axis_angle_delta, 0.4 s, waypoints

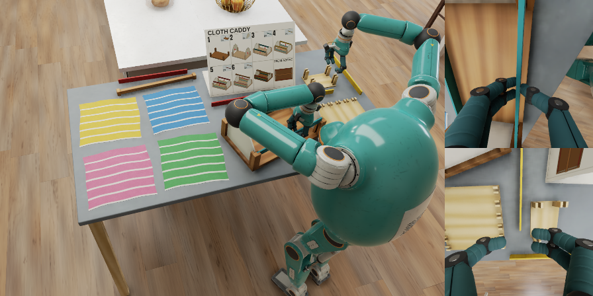R 443 -339 1027, 1 3 -100, 94 -34 0, 36, tips 0 -27 130, 12 26 131, -12 26 131. L 298 26 960, 11 3 -99, -99 9 -11, 0, tips 0 8 145, 12 -9 146, -12 -9 146. Base. Camera -293 929 2090, 48 -42 -77, -62 -79 5

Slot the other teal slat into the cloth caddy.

right position: 0.0 -0.1 0.0; rotation: 0.78 -0.62 -0.02 0.1; gripper: 3.6; thumb: 0.0 0.0 0.0; index: 0.0 0.0 0.0; middle: 0.0 0.0 0.0
left position: 0.0 -0.1 -1.3; rotation: 0.68 0.33 -0.65 0.3; thumb: 0.0 -2.0 -1.1; index: 0.0 1.8 -0.8; middle: 0.0 1.8 -0.9
base: 0.0 0.0 0.0
